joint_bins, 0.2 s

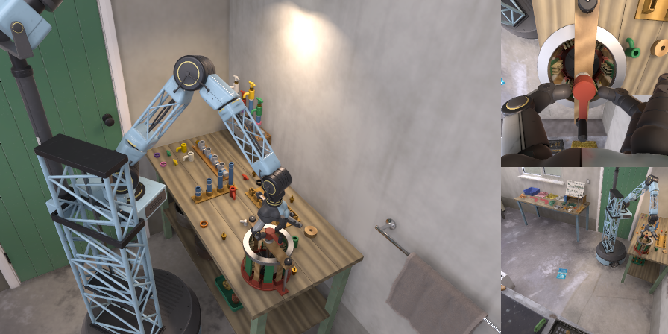R joints 53 33 -36 111 31 47 -72, 176 -598 227, 6 2 -100, 82 -57 4, 44, tips 0 -35 158, 30 124 157, 0 33 161, -30 121 160. Torso joints 526. Base. Camera -797 -877 1291, 75 29 -59, 40 -92 5

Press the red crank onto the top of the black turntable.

125 122 124 126 122 135 133 101 128 122 136 128 128 128 128 134 136 128 129 127 128 128 128 128
